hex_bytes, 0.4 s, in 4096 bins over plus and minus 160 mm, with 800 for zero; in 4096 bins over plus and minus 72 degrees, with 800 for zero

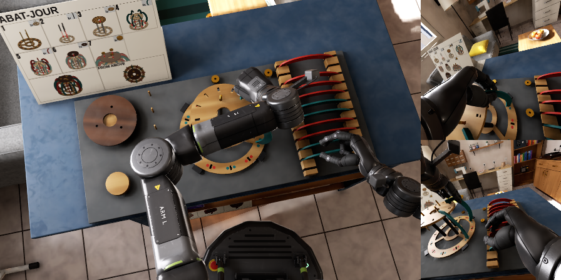R 293 1015 255, -75 64 18, 16 -9 98, 16, tips 15 31 124, 24 62 126, 6 62 125, -10 41 65, -21 39 59. L 111 993 418, 6 98 18, 65 9 -76, 0, tips 15 -39 124, 24 -55 125, 6 -54 125, -10 -43 56, -22 -42 51. Base. Camera 1165, -1 96 27, 100 1 0

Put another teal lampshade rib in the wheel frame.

800800800800800800D698008008008008008008008008008008008008008008007F7806832800800800FFF800800800800800800800800800800800800800800800800800800
